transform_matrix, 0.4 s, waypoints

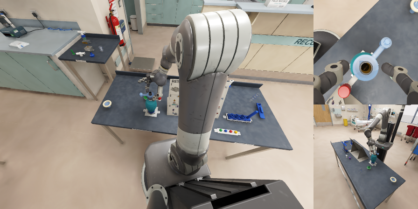R 473 83 231, -14 46 -88, 94 34 2, 61, tips 0 -43 176, 30 122 160, 0 41 178, -30 122 160. Base. Camera 10 142 781, 55 -12 -82, -21 -98 0
matrix: -0.307 0.941 -0.143 0.473 0.822 0.338 0.458 0.083 0.480 0.023 -0.877 0.231; gripper: 0.061; thumb: 0.000 -0.043 0.176; index: 0.030 0.122 0.160; middle: 0.000 0.041 0.178; ring: -0.030 0.122 0.160
base: 0.000 0.000 0.000

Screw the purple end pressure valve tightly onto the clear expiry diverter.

matrix: -0.307 0.941 -0.143 0.473 0.822 0.338 0.458 0.083 0.480 0.023 -0.877 0.233; index: 0.030 0.124 0.157; ring: -0.030 0.125 0.157
